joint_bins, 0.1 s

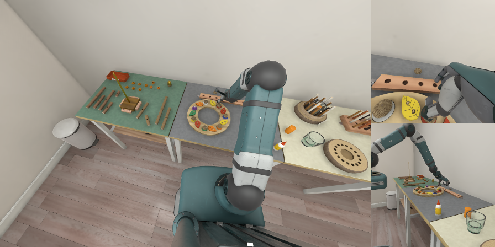R joints 6 46 103 -12 37, 691 -29 61, 23 34 -91, 83 -56 0, 29, tips 16 17 107, 16 77 107, 6 44 74. Torso joints 616. Base. Camera 9 178 773, 53 4 -85, 7 -100 0

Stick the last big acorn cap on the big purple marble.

126 137 110 135 131 77 128 128 128 128 128 129 128 128 128 128 128 128 128
